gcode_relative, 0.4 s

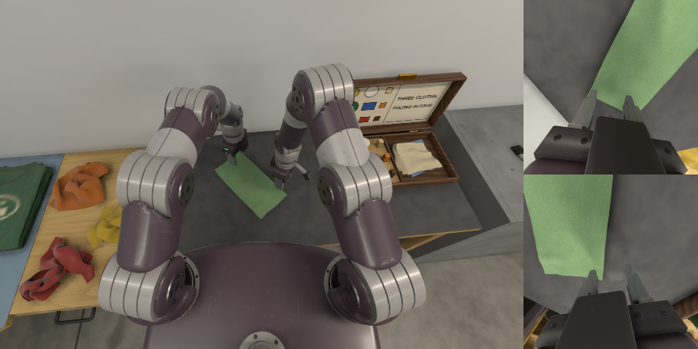R 434 -76 52, 0 -1 -100, 87 -49 1, 49. L 535 92 53, 1 -1 -100, -87 49 -1, 49. Base. Head 0 60. Camera 10 1 835, 49 0 -87, 0 -100 0

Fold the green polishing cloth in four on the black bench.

T1 G91 G1 X13.7 Y11.0 Z2.5 A-0.1 B-0.1 C14.0 S50.1
T2 G91 G1 X-31.2 Y6.4 Z1.3 A-0.1 B0.0 C14.2 S49.3
